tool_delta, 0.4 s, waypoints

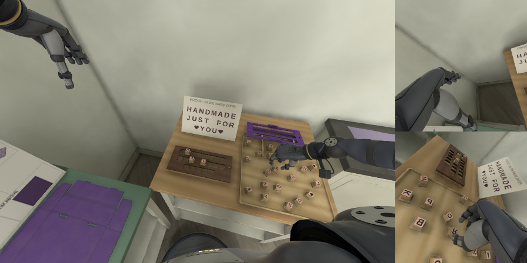R 351 607 312, 0 100 0, -89 0 46, 16, tips 15 25 124, 15 69 125, 6 44 74, -10 40 66, -21 39 60. L -300 191 357, 0 100 0, 21 0 -98, 96, tips 15 12 123, 21 -106 124, 4 -106 125, -13 -107 122, -28 -104 102. Base. Camera 666, 0 77 64, 100 0 0

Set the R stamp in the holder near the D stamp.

R498496502500500497501t500501500i500500500m500500499r500500499l500500500 L499499500 B500500500
